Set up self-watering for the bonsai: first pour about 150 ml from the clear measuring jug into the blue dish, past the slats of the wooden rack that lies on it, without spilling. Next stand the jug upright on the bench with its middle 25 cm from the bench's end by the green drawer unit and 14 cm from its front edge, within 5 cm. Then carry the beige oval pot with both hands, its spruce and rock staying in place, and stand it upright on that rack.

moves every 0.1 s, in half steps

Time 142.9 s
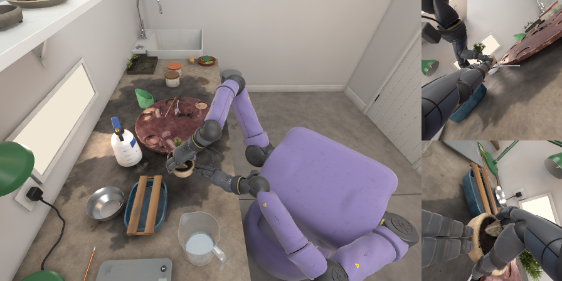C545 R474657375485593534411502455082t516488604i526593606m507593606e527611443 L504670362460589522581545463027t552412564i526370585m507370585e579660282

hold
hold
hold
hold
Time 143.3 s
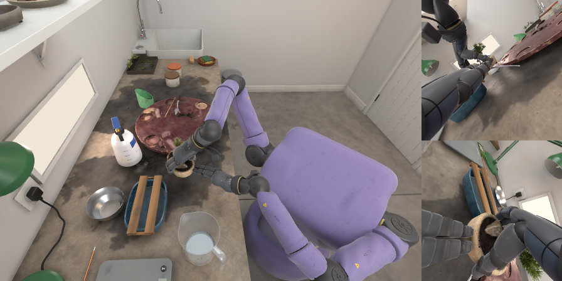C545 R474657375485593534411502455082t516488604i526593606m507593606e527611443 L504670362460589522581545463027t552412564i526370585m507370585e579660282

hold
hold
hold
hold
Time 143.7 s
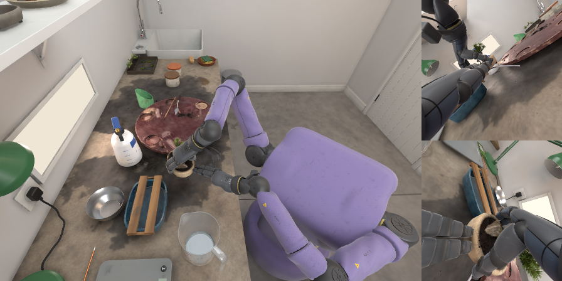C545 R474657375485593534411502455082t516488604i526593606m507593606e527611443 L504670362460589522581545463027t552412564i526370585m507370585e579660282

hold
hold
hold
hold
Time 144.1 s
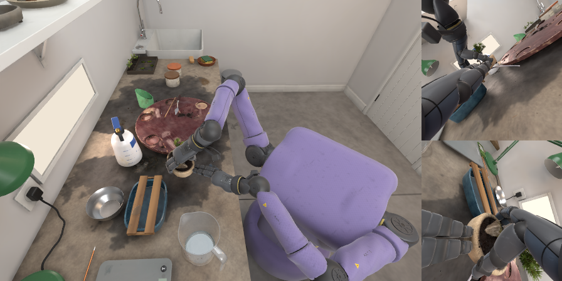C545 R474657375485593534411502455082t516488604i526593606m507593606e527611443 L504670362460589522581545463027t552412564i526370585m507370585e579660282

hold
hold
hold
hold
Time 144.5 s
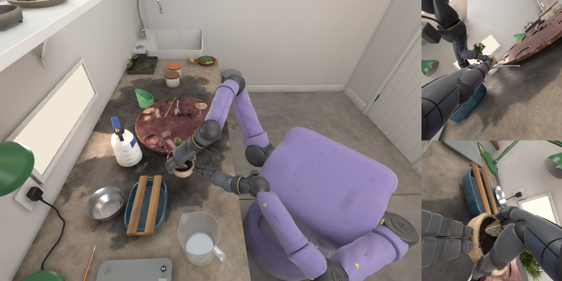C545 R474657375485593534411502455082t516488604i526593606m507593606e527611443 L504670362460589522581545463027t552412564i526370585m507370585e579660282

hold
hold
hold
Lm499498495
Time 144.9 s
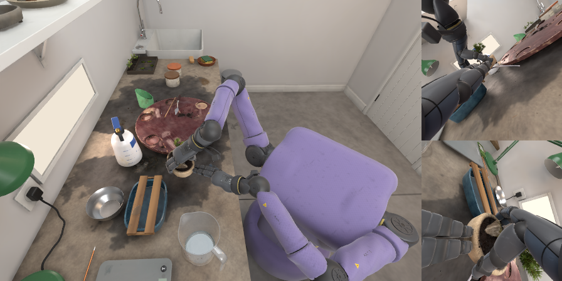C545 R474657375485593534411502455082t516488604i526593606m507593606e527611443 L504670362460589522581545463027t552412564i526370585m507370585e579660282

R505492493 L500498503
R491492478499502501500 L488498490497500497500
R475490464500506503500 L473498476499496499500
R465490453500506503500 L463502469500490503500
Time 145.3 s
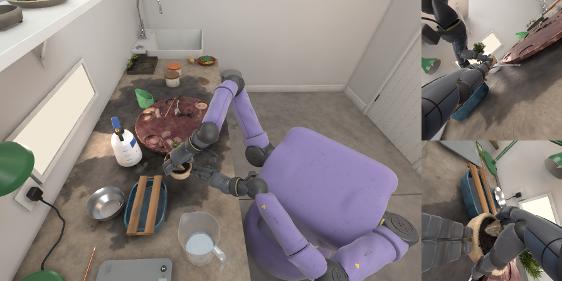C545 R471657371486593534410502457082t517488604i526593606m507593606e525609438 L501670359460589521582546465027t552412564i526370584m507370584e579660282

R460490450499508501500 L456506467501484507500m499498496
R455490449499508501500 L455508466502482511500
R454488447500508503500 L456508464501480513500
R454486447500508503500 L458508463501480513500
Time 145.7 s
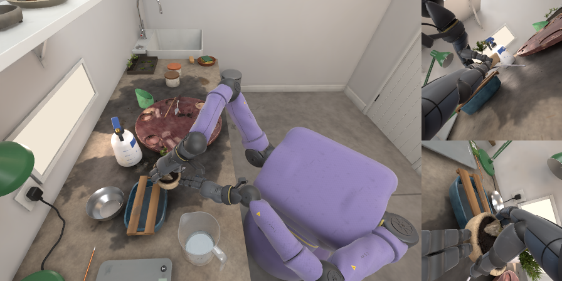C545 R461656361488593535407502462082t520488604i526593606m507593606e519606424 L490672351450585517582553478027t552412564i526370584m507370584e579664282

R454488450499508501500 L458506463501480513500m500499498
R455492451499508501500 L453504461501480513500m500500501
R458494452500508503500 L451504461502478514500
R462498453500508503500t494527503m500482502 L451504464501478516500
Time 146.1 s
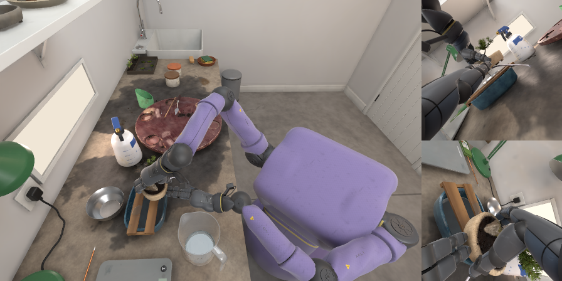C545 R451655350490593536405502468082t521488604i526593606m507593606e511607410 L479673343440579510579561492027t552412564i526370584m507370584e577669285

R466502458499506501500 L456508467499482514500
R480512472499504501500 L473516479500488508500i500499499m500500499
R496522487 L488524490i500499499m500500499
R504522496t493527503m501482502 L497522497m500500499
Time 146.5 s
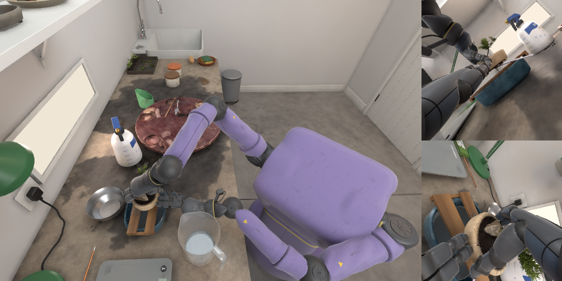C545 R445659343490593536404501472082t519488604i526593606m507593606e505612404 L472677338434575504575566499027t552412564i526370585m507370585e576674288

R507520499 L501520499
R508510500 Li500500499m500500499
hold
L503496500
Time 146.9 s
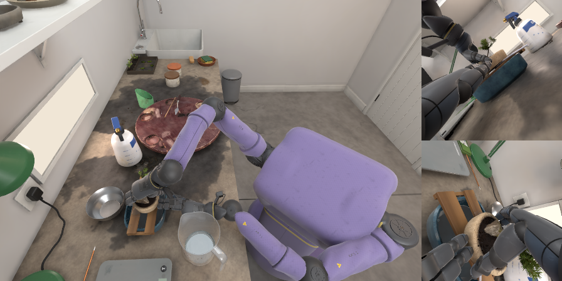C545 R445662343490593536404501472082t518488604i526593606m507593606e505612404 L472680338433575504575567499026t552412564i526371585m507371585e576676288

Li500501501m500499500
Rt493527503i501470501m501482503
Ri501470501m501482503
Ri501470501m501482503 Li500499499
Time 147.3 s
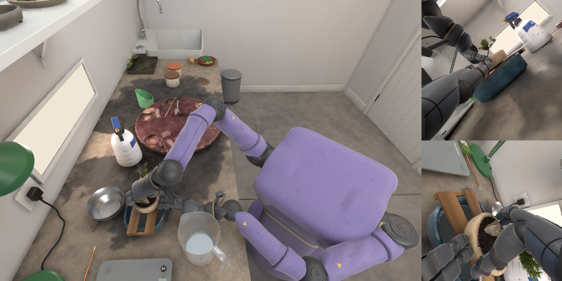C545 R445662343490593536404501472082t518488604i526593606m507593606e505612404 L472680338433574504575567499026t552412564i526371586m507371586e576676288

Ri501469501m501482503
Ri501469501m501481503
Ri501469501m501481502 Li500499498
Ri501469501m501481502 Li500498498
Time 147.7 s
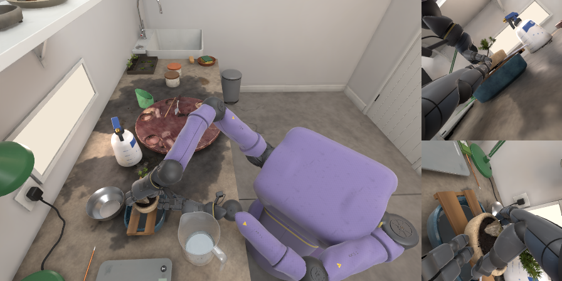C545 R445662343490593536404501472082t517488604i526593606m507593606e505612403 L472681338433575504575567499026t552412564i526370585m507370585e576676288

Rt494527503i501469501m501482502
Ri501469501m501482502
Ri501469501m501482502 Li500498497
Ri501469501m501482502 Li500499498m500500499
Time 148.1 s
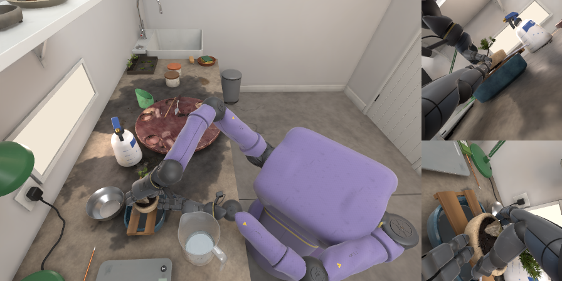C545 R445662343490593536404501472082t517488604i526593606m507593606e505612404 L472681338434575504575567499027t552412564i526370584m507370584e576676288

Ri501469501m501481502
Ri501469501m501481502 Li500499498
Ri501469501m501481502 Lm500501500
Ri501469501m501482502
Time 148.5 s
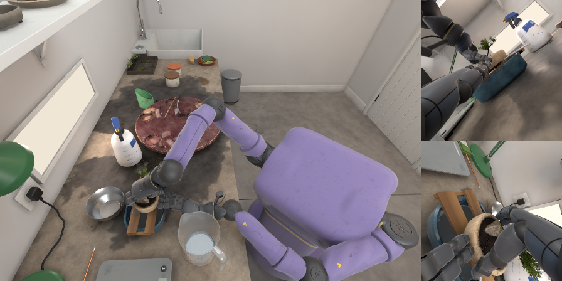C545 R445662343490593536404501472082t517488604i526593606m507593606e505612404 L472681338434575504575567499027t552412564i526370584m507370584e576676288

Ri501469501m501482502 Li500500499
Ri501469501m501482502
Ri501469501m501482502 Lm500500501
Ri501469501m501482502 Li500501500
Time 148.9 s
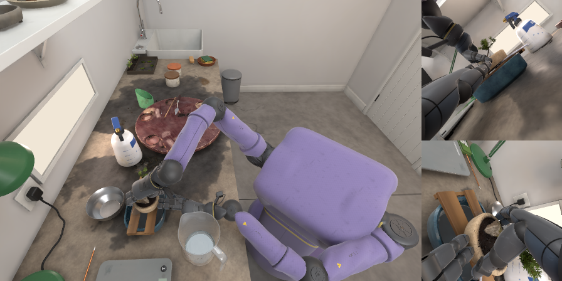C545 R445662343490593536404501472082t517488604i526593606m507593606e505612404 L472680338433575504575567499026t552412564i526370584m507370584e576676288

Ri501469501m501481502 Li500500499m500500501
Ri501469501m501481502 Li500501500
Ri501469501m501482502
Ri501469501m501482502
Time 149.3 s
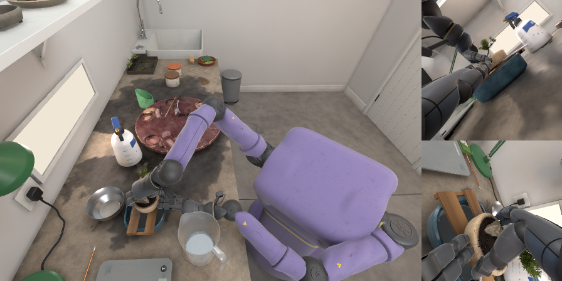C545 R445662343490593536404501472082t517488604i526593606m507593606e505612404 L472680338433575504575567499026t552412564i526370584m507370584e576676288

Ri501469501m501482502
Ri501469501m501481502
Ri501469501m501481502 Li500500501
Ri501469501m501482502
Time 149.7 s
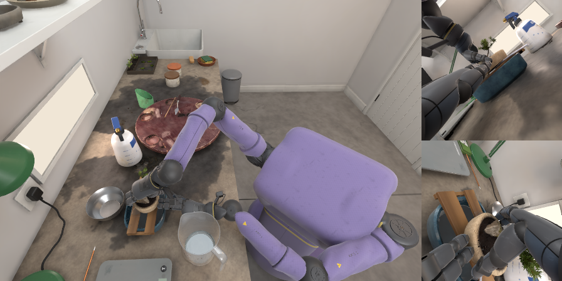C545 R445662343490593536404501472082t517488604i526593606m507593606e505612404 L472680338433575504575567499026t552412564i526371585m507371585e576676288

Ri501469501m501482502 Li500499500
Ri501469501m501482502 Li500499499
Ri501469501m501482502 Li500500499
Ri501469501m501481502 Li500501500
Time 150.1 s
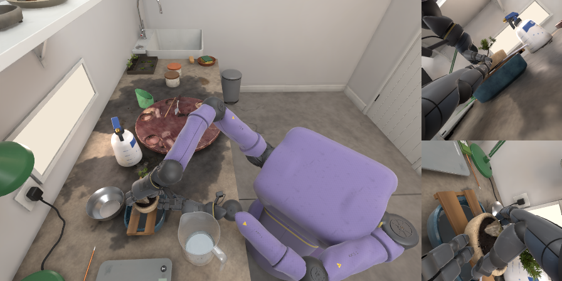C545 R445662343490593536404501472082t517488604i526593606m507593606e505612404 L472680338433575504575567499026t552412564i526370585m507370585e576676288

Ri501469501m501481502 Li500500499
Ri501469501m501482502 Li500499499
Ri501469501m501482502
Ri501469501m501482502
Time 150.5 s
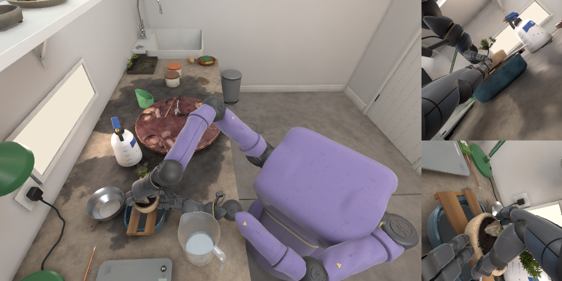C545 R445662343490593536404501472082t517488604i526593606m507593606e505612404 L472680338433575504575567499026t552412564i526370585m507370585e576676288

Ri501469501m501482502 Li500499498
Ri501469501m501482502 Li500498498
Ri501469501m501481502
Ri501469501m501482502 Li500499498
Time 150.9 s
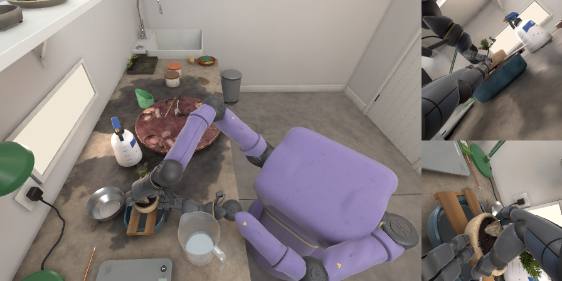C545 R445662343490593536404501472082t517488604i526593606m507593606e505612404 L472681338433575504575567499027t552412564i526370585m507370585e576676288

Ri501469501m501482502 Li500498497
Rt494527503i501469501m501482502
Ri501469501m501482502 Li500499498
Ri501469501m501481502
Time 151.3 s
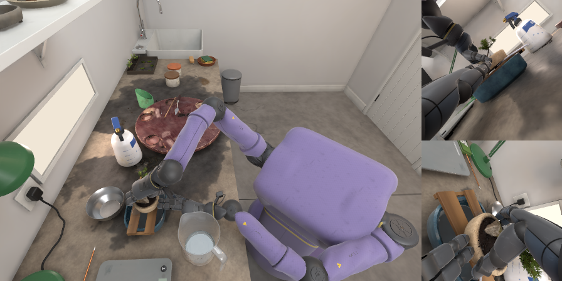C545 R445662343490593536404501472082t516488604i526593606m507593606e505612404 L472681338434575504575567499027t552412564i526370584m507370584e576676288

Ri501469501m501481502
Ri501469501m501482502
Ri501469501m501482502
Ri501469501m501482502
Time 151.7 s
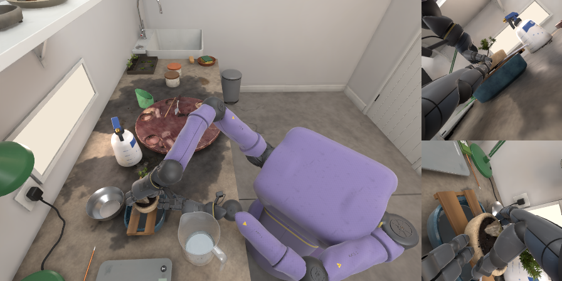C545 R445662343490593536404501472082t516488604i526593606m507593606e505612404 L472681338433575504575567499027t552412564i526370584m507370584e576676288

Ri501469501m501482502
Ri501469501m501482502
Ri501469501m501482502
Ri501469501m501482502
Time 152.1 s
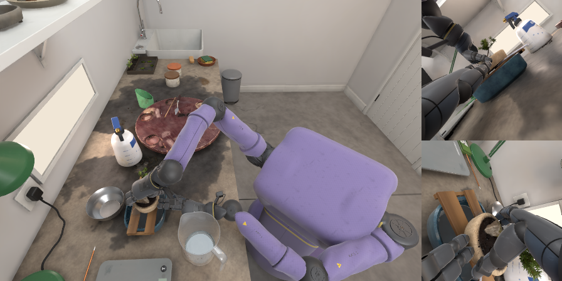C545 R445662343490593536404501472082t516488604i526593606m507593606e505612404 L472681338433575504575567499027t552412564i526370584m507370584e576676288

Ri501469501m501482502
Ri501469501m501482502
Ri501469501m501482502 Li500499499
Ri501469501m501482502
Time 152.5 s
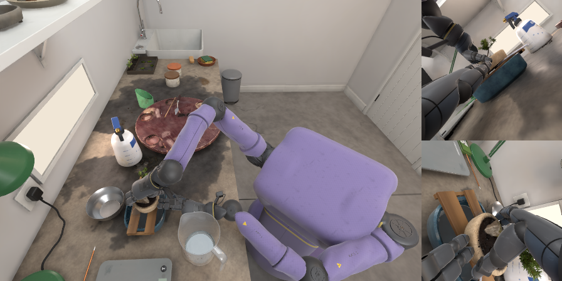C545 R445662343490593536404501472082t516488604i526593606m507593606e505612404 L472681338433575504575567499027t552412564i526370584m507370584e576676288

Ri501469501m501482502
Ri501469501m501482502 Li500499498
Ri501469501m501482502
Ri501469501m501481502
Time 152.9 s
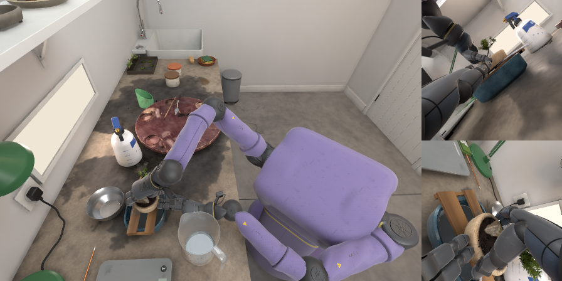C545 R445662343490593536404501472082t516488604i526593606m507593606e505612404 L472681338433575504575567499027t552412564i526370585m507370585e576676288

Ri501469501m501481502
Ri501469501m501482502
Ri501469501m501482502
Ri501469501m501482502
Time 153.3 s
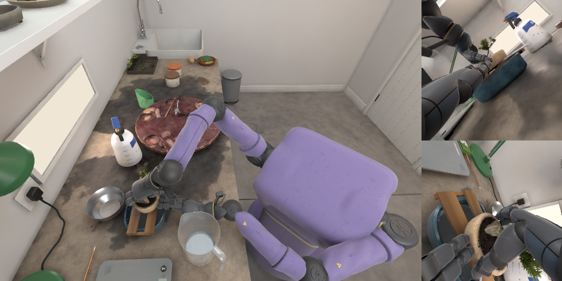C545 R445662343490593536404501472082t516488604i526593606m507593606e505612404 L472680338433575504575567499027t552412564i526370584m507370584e576676288

Ri501469501m501482502
R507496502i501469501m501481502e489512497 L501498499
R507498502i501469501m501481502e484516501 L501500499e497488500
R507500502i501469501m501482502e486514499 Le499482499
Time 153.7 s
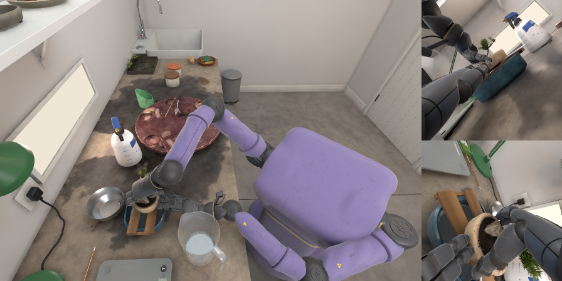C545 R445663343490593536404501472082t516488604i526593606m507593606e503614404 L472681338433575504575567499027t552412564i526370584m507370584e576676287

R507500502i501469501m501482502e489510497 L501498499i500500499
Ri501469501m501482502e492508497 Le500490503
Ri501469501m501481502
Ri501469501m501481502 Lm500501501
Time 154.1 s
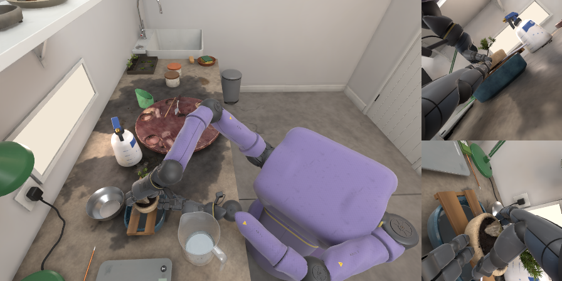C545 R445663343490593536404501472082t516488603i526593606m507593606e502615405 L472681338433574504574567499027t552412564i526370584m507370584e576674287

Ri501469501m501481502 Li500501500
Ri501469501m501481502
Ri501469501m501481502
Rt496527503i501469501m501481502
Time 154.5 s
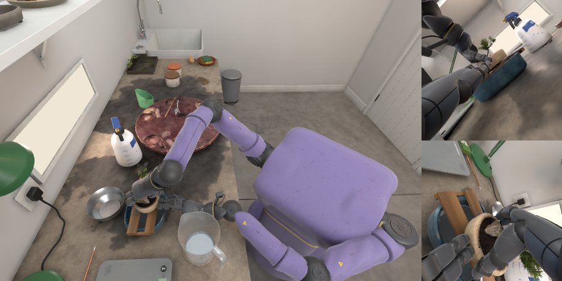C545 R445663343491593536404501472082t516488603i526593606m507593606e502615405 L472681338433574504574567499027t552412564i526370584m507370584e576674287

Ri501469501m501481502 Li500502502
Ri501469501m501481502
Ri501469501m501481502 Li500502503
Ri501469501m501481502 Li500501501
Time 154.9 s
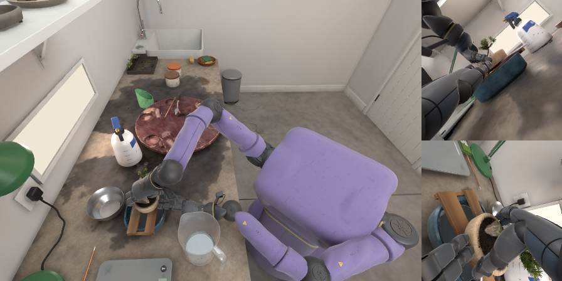C545 R445663343491593536404501472082t516488603i526593606m507593606e502615405 L472681338433574504574567499027t552412564i526370584m507370584e576674287

Li500501501
Li500501502
hold
hold
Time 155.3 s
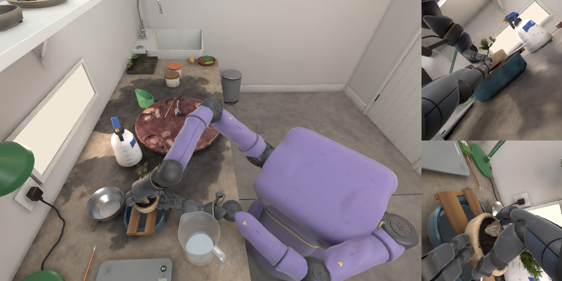C545 R445663343491593536404501472082t516488603i526593606m507593606e502615405 L472681338433574504574567499027t552412564i526370584m507370584e576674287

Li500501501
hold
hold
hold
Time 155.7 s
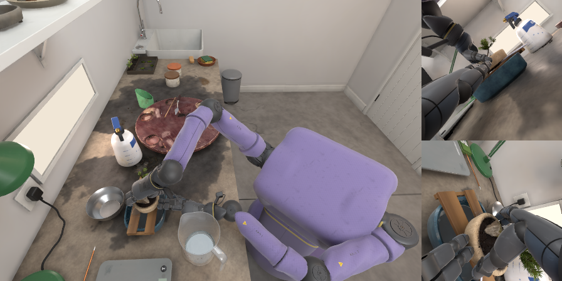C545 R445663343491593536404501472082t516488603i526593606m507593606e502615405 L472681338433574504574567499027t552412564i526370584m507370584e576674287

hold
Li500501502
hold
hold
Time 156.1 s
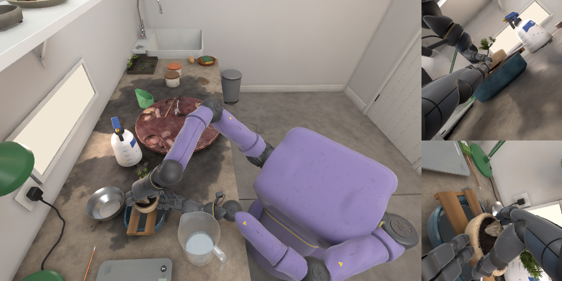C545 R445663343491593536404501472082t516488603i526593606m507593606e502615405 L472681338433574504574567499027t552412564i526370584m507370584e576674287

hold
Rt497527503m501481502
hold
hold
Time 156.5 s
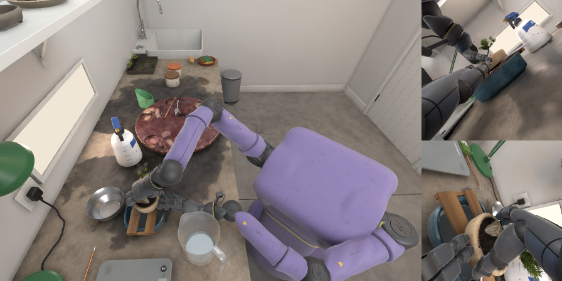C545 R445663343491593536404501472082t516488604i526593606m507593606e502615405 L472681338433574504574567499027t552412564i526370585m507370585e576674287

hold
hold
hold
hold
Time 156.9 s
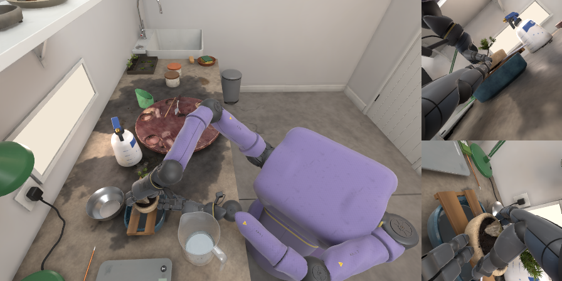C545 R445663343491593536404501472082t516488604i526593606m507593606e502615405 L472681338433574504574567499027t552412564i526370585m507370585e576674287

hold
hold
hold
hold
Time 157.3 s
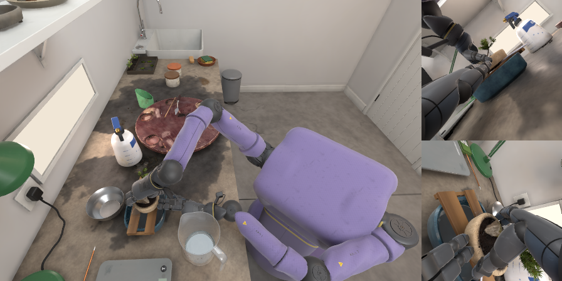C545 R445663343491593536404501472082t516488604i526593606m507593606e502615405 L472681338433574504574567499027t552412564i526370585m507370585e576674287

hold
hold
hold
Rt498527503
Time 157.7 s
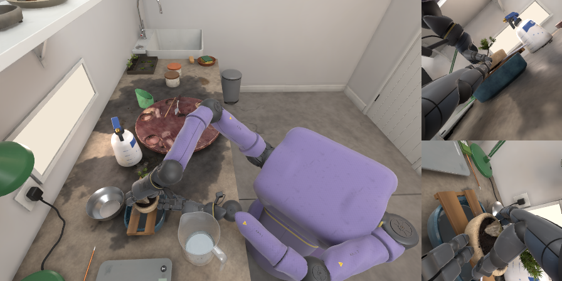C545 R445663343491593536404501472082t516488604i526593606m507593606e502615405 L472681338433574504574567499027t552412564i526370585m507370585e576674287

hold
hold
hold
hold
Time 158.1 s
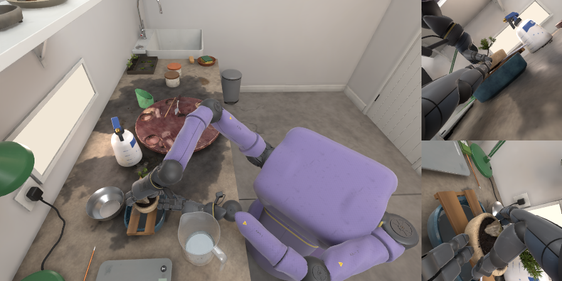C545 R445663343491593536404501472082t516488604i526593606m507593606e502615405 L472681338433574504574567499027t552412564i526370585m507370585e576674287

hold
hold
hold
hold
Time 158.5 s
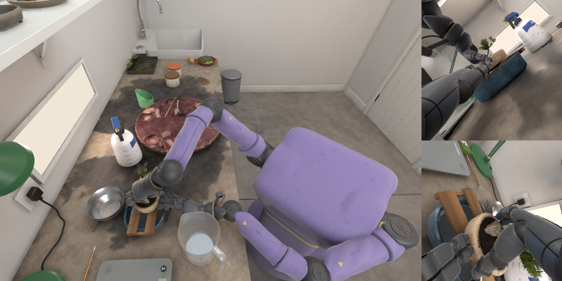C545 R445663343491593536404501472082t516488604i526593606m507593606e502615405 L472681338433574504574567499027t552412564i526370585m507370585e576674287

hold
hold
hold
hold
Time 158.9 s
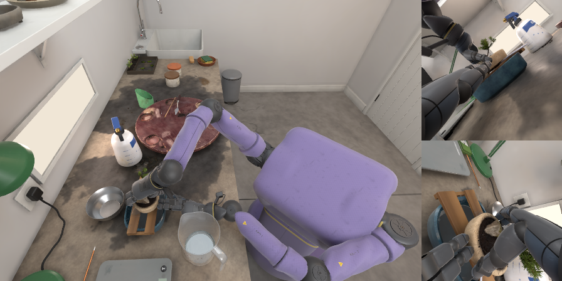C545 R445663343491593536404501472082t516488604i526593606m507593606e502615405 L472681338433574504574567499027t552412564i526370585m507370585e576674287

hold
Li500502501
hold
hold
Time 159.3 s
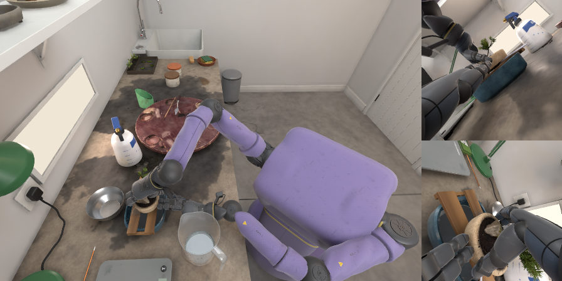C545 R445663343491593536404501472082t516488604i526593606m507593606e502615405 L472681338433574504574567499026t552412564i526370584m507370584e576674287

Li500502502
hold
hold
Rt498521504i500475502m500485503 L510498502
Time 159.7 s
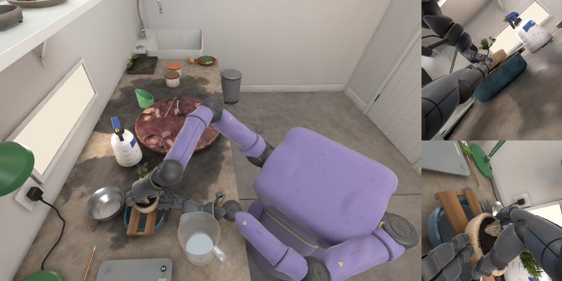C545 R445663343490593536404501472082t516488604i526593606m507593606e502615405 L472681338433574504574567499026t552412564i526371584m507371584e576674287

R507502502t499508502i500491502m500494501 L520498504i500502503e503488489
Rt500499500i500501500m500501500 L528496507i500500501e506478483
Rt500498499i500503498m500503498 L531496507i500499499e508474482
Rt500497499i500505497m500505497 L533498513500500500500m500499499e508476485
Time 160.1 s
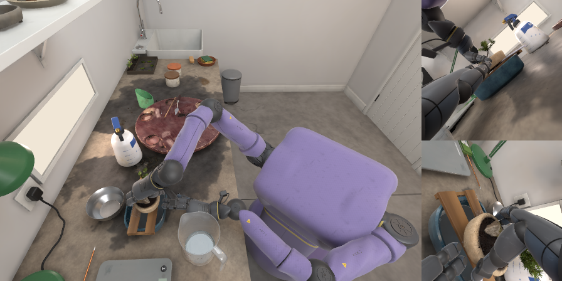C545 R445663343490593536404501471082t516484602i526595605m507595605e502615405 L476681339434575504575566499026t552412564i526371585m507371585e577670284

Rt501491495i500514490m500515489 L535498514e506486486
Rt502483486i500514489m500519484 L536496518e503496492
Rt501485487i500509493m500513490 L533498518
Rt499493494m500503498 L521496511
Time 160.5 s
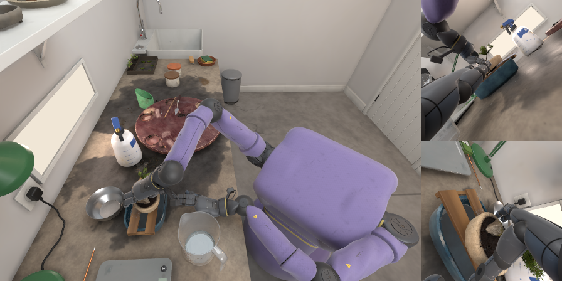C545 R445663343490593536404501471082t518475596i526611593m507611593e502615405 L484681343434575504575566499026t552412564i526370585m507370585e579668282

Rt499496496
L503498500
hold
hold
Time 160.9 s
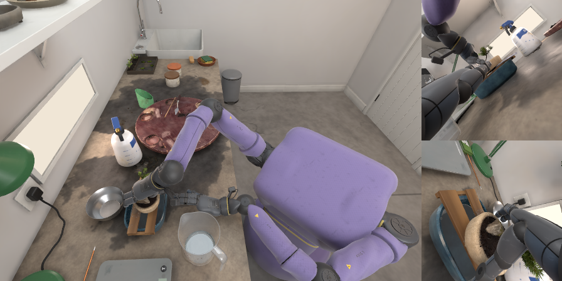C545 R445663343490593536404501471082t517471592i526610595m507610595e502615405 L484681343434575504575566499026t552412564i526370585m507370585e579668281

hold
hold
hold
hold
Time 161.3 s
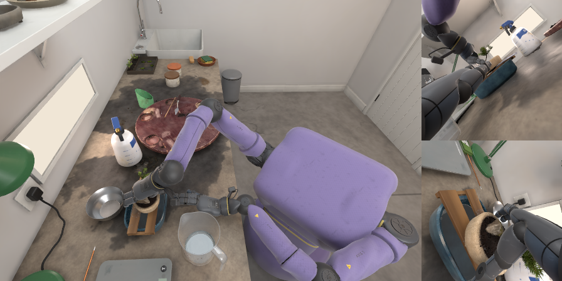C545 R445663343490593536404501471082t517471592i526610595m507610595e502615405 L484681343434575504575566499026t552412564i526370585m507370585e579668281

hold
R502478493e494508484 L518484508500500497500e503476497
R503458486500502500500e489510480 L536470516500500494500e506450495
R506450483e490510477 L551458523499500490500e510436496
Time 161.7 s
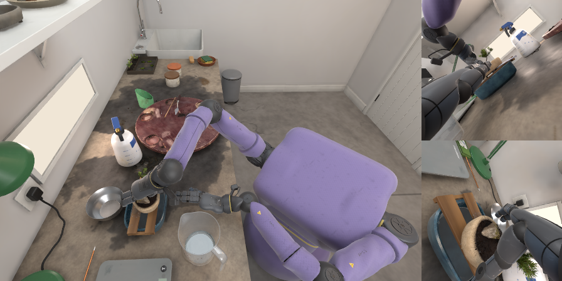C545 R445659342490593536404501472082t517471592i526610595m507610595e501616404 L488679344436576504576564499026t552412564i526370585m507370585e579662281

R508450485e491508478 L558454528499500487500e513422502
R515446489e491508481 L561452528499500487500e520410506
R521438494e492508486 L560452526501500486500e525408512
R527434502e498502489 L550460522500500489500e524424514
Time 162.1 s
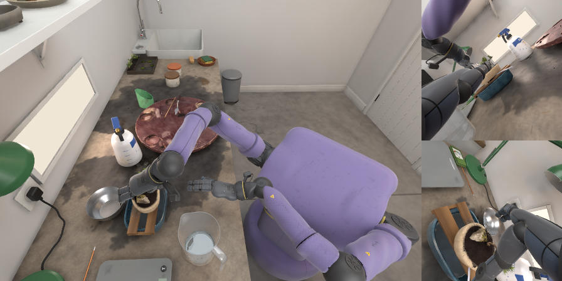C545 R448647339490593536404501472082t517471592i526610595m507610595e500617402 L501669350444583503583556498026t552412564i526370585m507370585e584643283

R531436507e509492492 L536472516500500492500e521444514
R528444507 L519484509e512470508
R521458505 Le501496501
R510478502
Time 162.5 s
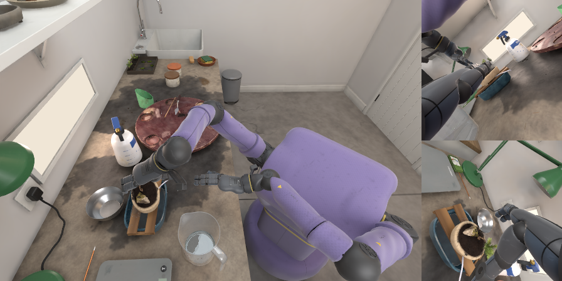C545 R453636340490593536404501472082t517471592i526610595m507610595e503614401 L505666353447585503585553498026t552412564i526370585m507370585e587635285

hold
R503498500
hold
hold
